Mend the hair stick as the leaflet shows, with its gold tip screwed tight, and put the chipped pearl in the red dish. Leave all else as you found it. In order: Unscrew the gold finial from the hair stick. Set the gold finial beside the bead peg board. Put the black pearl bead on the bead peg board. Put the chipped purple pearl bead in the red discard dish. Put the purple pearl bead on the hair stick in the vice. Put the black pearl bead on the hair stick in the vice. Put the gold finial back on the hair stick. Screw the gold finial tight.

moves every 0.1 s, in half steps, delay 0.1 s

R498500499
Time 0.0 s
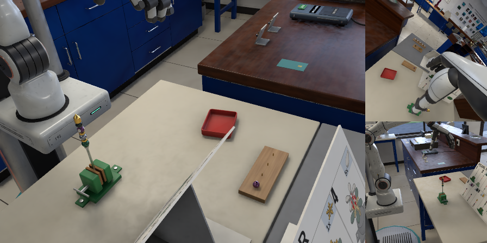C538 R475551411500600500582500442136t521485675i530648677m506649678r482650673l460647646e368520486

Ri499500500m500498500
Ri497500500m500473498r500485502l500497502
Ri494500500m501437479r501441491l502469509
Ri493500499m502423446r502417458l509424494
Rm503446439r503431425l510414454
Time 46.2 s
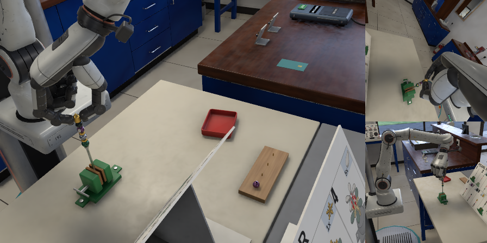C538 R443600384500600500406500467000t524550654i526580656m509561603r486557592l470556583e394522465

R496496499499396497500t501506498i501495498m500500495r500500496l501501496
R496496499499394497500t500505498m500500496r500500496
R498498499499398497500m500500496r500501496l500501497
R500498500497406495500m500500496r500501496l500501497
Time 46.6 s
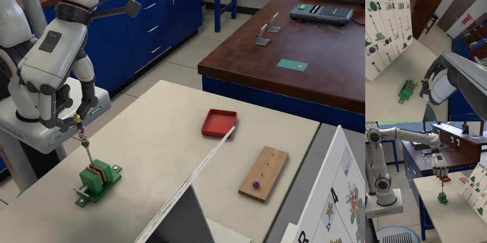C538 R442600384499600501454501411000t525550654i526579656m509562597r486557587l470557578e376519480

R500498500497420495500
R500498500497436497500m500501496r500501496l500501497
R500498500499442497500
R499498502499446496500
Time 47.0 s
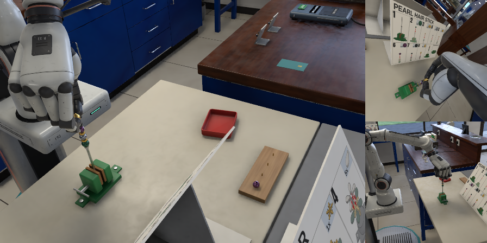C538 R443600383499600501514501401000t524551654i526580656m509562592r486558583l470558574e366521491

R499498502499450496500i501494497m500502498r499502498l500501499
R500498500499452497500
R500498500499454497500
R500498500499454497500
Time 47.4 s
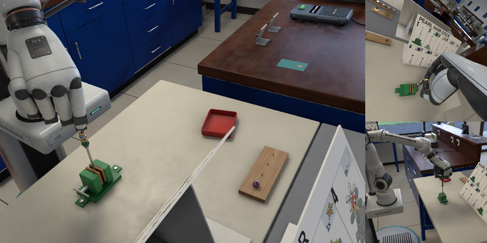C538 R443599383499600501550501414000t524551654i526580657m509564589r486560580l469559572e367521495

R500498500501452498500
R500498500501450498500
R500498500501450496500
R500498500501450496500
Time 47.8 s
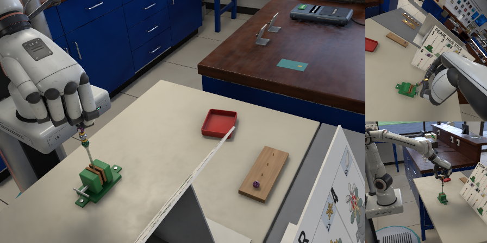C538 R443599383499600500578501437000t524551654i526580656m509564589r486560580l469559572e371520492

R502498501503442499500
R501498503503436499500
R501498503503434499500
R501498503503426499500
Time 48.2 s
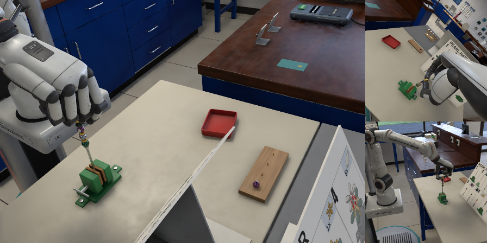C538 R444599383500600499597500476000t524551654i526580656m509564589r486560580l469559572e376519482

R501498503503418499500
R501498503504412501500
R501498503504410501500
R501496503504412501500
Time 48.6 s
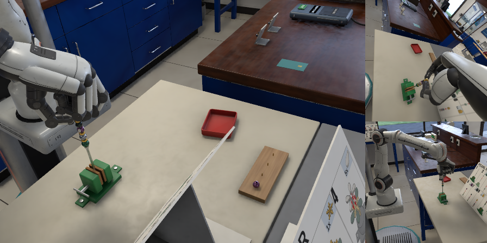C538 R444599383500600498594500535000t523551654i526580657m509564589r486560580l469559572e382521464

R501496504503424503500
R501496504503442503500
R501494503503472503500t502505498r500501499
R499496502503494503500
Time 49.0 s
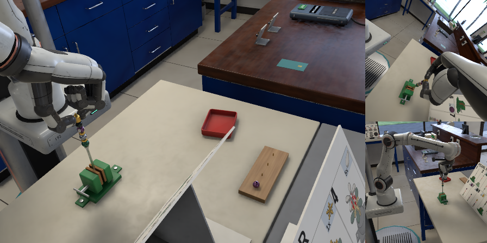C538 R445599383501600499560500580000t524550654i526580657m509564589r486560580l469559572e389525449

hold
hold
Rt501504499i501497499
Rt500501500i500499500
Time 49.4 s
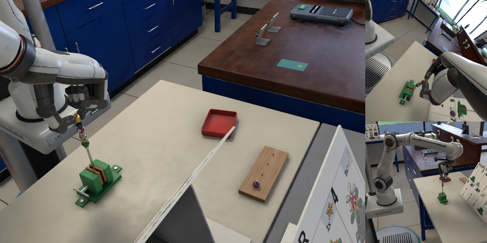C538 R445599383500600500557500582001t524550655i526579657m509564589r486561579l469559572e390526448

Rt500499500i500501500
Rt500498499i500501499
Rt500498499i500502499
Rt500498500i499503500
Rt500497500i499504500
Rt500499500i499504500m500498506r500498505l501498504
Rm500497510l500498504
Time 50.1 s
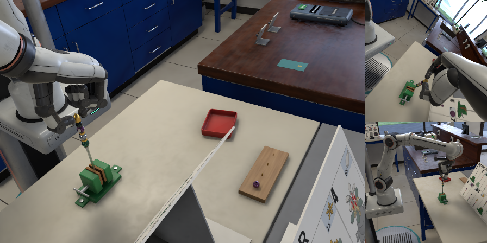C538 R445599383500600500558500582006t524546655i525584657m509564589r486561579l469559572e390526448

Rt500501500m500497511r500498510l501497508
R497498501500510500500m499500509r500499507l500499505
R498498499500534500500m499501506r500500505l500500504
R498498499498558499500m500500503r500500503l501500502
